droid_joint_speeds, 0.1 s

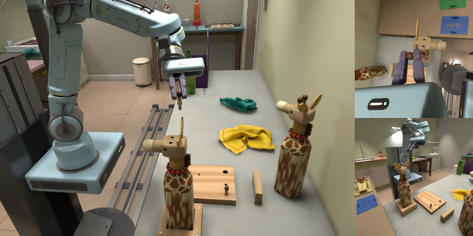R joints -24 10 -37 101 -68 66 -111, 512 -201 416, 20 -76 -62, -96 -26 1, 12. Torso joints 437. Camera 603 -760 666, -14 86 -49, 99 13 -6

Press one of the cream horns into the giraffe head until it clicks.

[0.07, -0.17, -0.07, 0.35, -0.15, -0.26, 0.23, 0.92, 0.000]
